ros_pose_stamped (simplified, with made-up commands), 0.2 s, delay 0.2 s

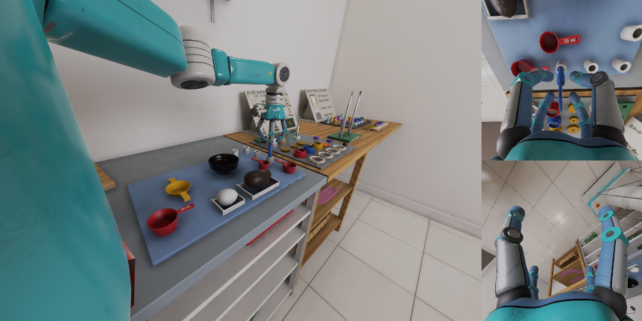R 411 -388 350, 0 0 -100, 1 100 0, 126, tips 0 -73 123, 72 0 123, 0 72 123, -72 0 123. L 597 442 108, 0 0 -100, -67 74 0, 38, tips 0 25 123, 25 0 123, 0 -26 123, -26 0 123. Base. Head 50 25. Camera 136 70 291, 58 69 -42, 76 -64 0
right_pose: {position: {x: 0.4107, y: -0.3881, z: 0.3502}, orientation: {x: -0.003, y: -1.000, z: -0.001, w: 0.002}}
right_gripper: {position: 0.1261}
right_thumb: {thumb_x: 0.0000, thumb_y: -0.0726, thumb_z: 0.1232}
right_index: {index_x: 0.0724, index_y: 0.0000, index_z: 0.1233}
right_middle: {middle_x: 0.0000, middle_y: 0.0724, middle_z: 0.1233}
right_ring: {ring_x: -0.0724, ring_y: 0.0000, ring_z: 0.1233}
left_pose: {position: {x: 0.5973, y: 0.4421, z: 0.1084}, orientation: {x: 0.359, y: -0.933, z: 0.000, w: 0.002}}
left_gripper: {position: 0.0375}
left_thumb: {thumb_x: 0.0000, thumb_y: 0.0252, thumb_z: 0.1229}
left_index: {index_x: 0.0254, index_y: 0.0000, index_z: 0.1227}
left_middle: {middle_x: 0.0000, middle_y: -0.0257, middle_z: 0.1229}
left_ring: {ring_x: -0.0256, ring_y: 0.0000, ring_z: 0.1230}
base: {forward: 0.0000, left: 0.0000, turn_left: 0.000}
head: {pan: 0.870, tilt: 0.437}

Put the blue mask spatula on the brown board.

right_thumb: {thumb_x: 0.0000, thumb_y: -0.0725, thumb_z: 0.1232}
right_middle: {middle_x: 0.0000, middle_y: 0.0723, middle_z: 0.1233}
right_ring: {ring_x: -0.0723, ring_y: 0.0000, ring_z: 0.1233}
left_pose: {position: {x: 0.5974, y: 0.4422, z: 0.1087}, orientation: {x: 0.360, y: -0.933, z: 0.000, w: 0.001}}
left_gripper: {position: 0.0236}
left_thumb: {thumb_x: 0.0000, thumb_y: 0.0167, thumb_z: 0.1230}
left_index: {index_x: 0.0191, index_y: 0.0000, index_z: 0.1227}
left_middle: {middle_x: 0.0000, middle_y: -0.0184, middle_z: 0.1230}
left_ring: {ring_x: -0.0178, ring_y: 0.0000, ring_z: 0.1230}
base: {forward: -0.0002, left: 0.0000, turn_left: 0.000}
